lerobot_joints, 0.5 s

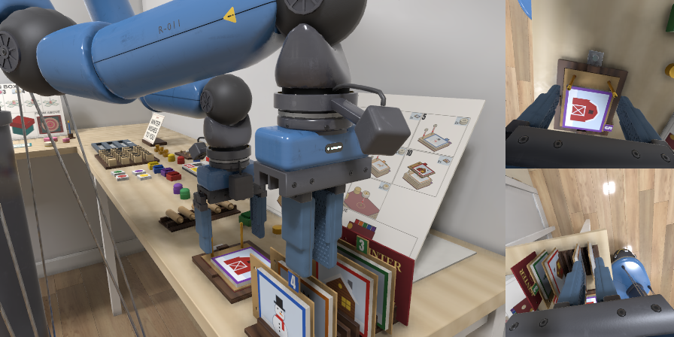R joints 14 37 66 0 -102 -145, 628 -353 146, 0 0 -100, -75 -66 0, 19. L joints -40 31 57 -1 -89 -9, 495 -125 49, 1 1 -100, 76 65 1, 87. Torso joints 794. Base. Camera 632 -674 317, -18 95 -26, 98 18 -2
{"right_j1.pos": 14.0, "right_j2.pos": 36.5, "right_j3.pos": 65.6, "right_j4.pos": -0.1, "right_j5.pos": -102.1, "right_j6.pos": -145.2, "right_grip.pos": 20, "left_j1.pos": -39.6, "left_j2.pos": 31.3, "left_j3.pos": 57.3, "left_j4.pos": -0.6, "left_j5.pos": -88.7, "left_j6.pos": -9.5, "left_grip.pos": 93, "t1.pos": 794.3, "forward.pos": 0.0, "left.pos": 0.0, "turn_left.pos": 0.0}

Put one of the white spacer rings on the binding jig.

{"right_j1.pos": 14.0, "right_j2.pos": 36.5, "right_j3.pos": 65.7, "right_j4.pos": -0.1, "right_j5.pos": -102.1, "right_j6.pos": -145.1, "right_grip.pos": 20, "left_j1.pos": -33.9, "left_j2.pos": 18.5, "left_j3.pos": 84.9, "left_j4.pos": -0.1, "left_j5.pos": -103.4, "left_j6.pos": -3.5, "left_grip.pos": 93, "t1.pos": 794.3, "forward.pos": 0.0, "left.pos": -0.1, "turn_left.pos": 0.0}
